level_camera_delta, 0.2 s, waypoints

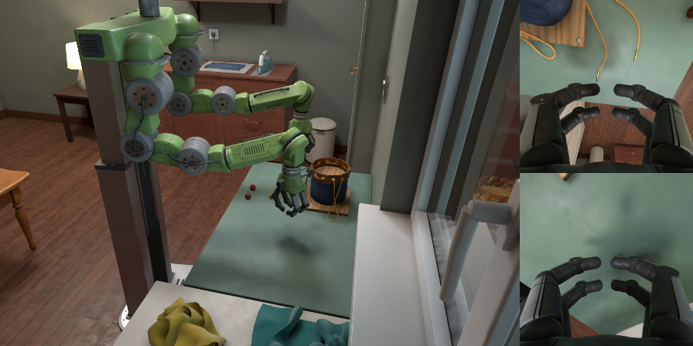R 98 749 1071, 0 100 0, 63 0 -78, 11, tips 19 -14 131, 18 13 130, -18 14 130, -18 -14 130. L 163 720 1462, -1 100 -1, -99 0 14, 17, tips 18 17 131, 18 -16 130, -18 -16 130, -18 16 130. Base. Camera 1638, 0 49 87, 100 0 0

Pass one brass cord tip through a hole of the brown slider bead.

R492497496500500499501t500499500i500500501m500500500r500500500 L492495496500500499499t500500500i500500501m500500500r500500500 B439490419
